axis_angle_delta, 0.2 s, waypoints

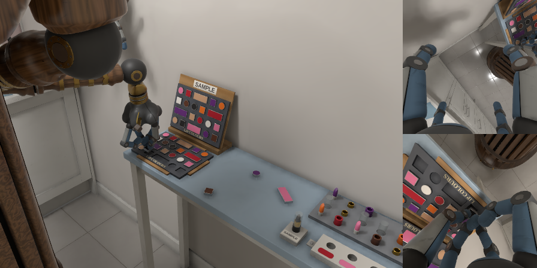R 478 -50 45, 11 -3 -99, 25 97 0, 7, tips 0 -9 179, 34 0 132, 0 17 178, 17 0 149. L 642 258 329, 0 0 -100, 0 -100 0, 195, tips 0 110 179, 110 0 179, 0 -110 179, -110 0 179. Base. Camera -353 -693 709, 76 39 -52, 46 -89 0

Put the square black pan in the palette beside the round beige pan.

right position: 0.0 -0.1 0.0; gripper: 0.0; thumb: 0.0 0.5 -0.3; index: 0.0 0.0 0.0; middle: 0.0 -0.8 -0.5; ring: 0.0 0.0 0.0
left position: 0.0 0.0 0.0; rotation: 0.88 -0.32 0.36 0.1
base: 0.0 0.0 0.0
